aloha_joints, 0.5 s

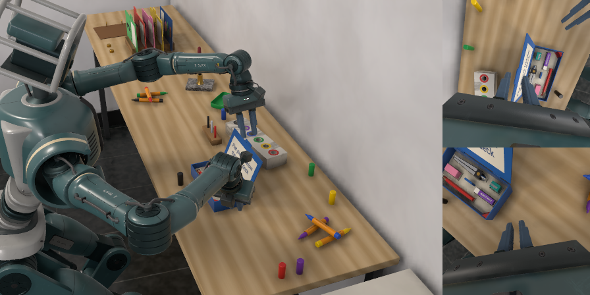R joints 105 69 -108 112 -82 58 -8, 469 -251 74, 28 35 -90, 76 -65 -1, 13. L joints 100 -5 -81 43 -84 89 -40, 578 -72 182, 9 -23 -97, -100 -2 -8, 24. Torso joints 247. Base. Camera 19 -1348 1020, 29 79 -54, 94 -35 0
[1.743, -0.082, -1.418, 0.754, -1.463, 1.553, -0.698, 0.22, 1.835, 1.197, -1.890, 1.960, -1.433, 1.013, -0.145, 0.12, 0.247, 0.000, 0.000, 0.000]

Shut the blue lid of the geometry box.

[1.704, -0.064, -1.437, 0.800, -1.483, 1.510, -0.677, 0.22, 1.835, 1.197, -1.890, 1.960, -1.433, 1.013, -0.146, 0.12, 0.247, 0.000, 0.000, 0.000]
